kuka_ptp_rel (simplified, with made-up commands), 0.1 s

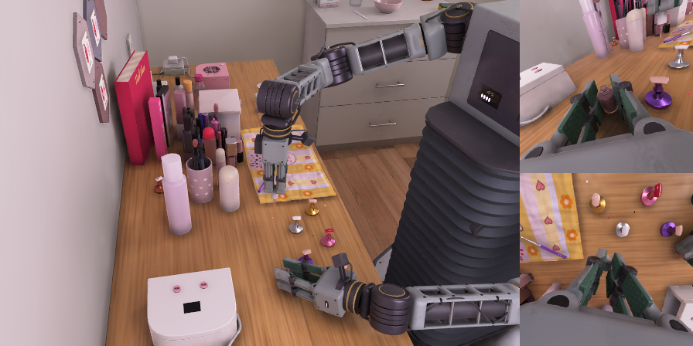R joints 65 27 -60 85 -114 104 -102, 628 -121 836, 0 0 -100, 50 87 1, 12. L joints 14 15 -14 87 83 -47 113, 678 81 746, 55 -80 -23, -82 -57 0, 24. Torso joints 232. Camera 971 671 1520, -28 -75 -60, -94 35 1

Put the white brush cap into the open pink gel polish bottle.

R: PTP_REL {A1 1.38, A2 -2.97, A3 -0.94, A4 -2.87, A5 -0.02, A6 -0.26, A7 0.50}
R: GRIP(7.2)
L: GRIP(19.3)
